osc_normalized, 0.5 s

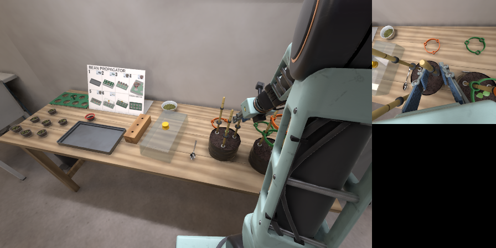R 538 -99 220, 53 9 -84, 17 -99 0, 34. Base. Camera 3 137 690, 73 2 -69, 2 -100 0

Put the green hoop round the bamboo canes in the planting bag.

[-0.007, -0.002, 0.652, 0.000, 0.000, 0.000, 0.50, 0.000, 0.000, 0.000]
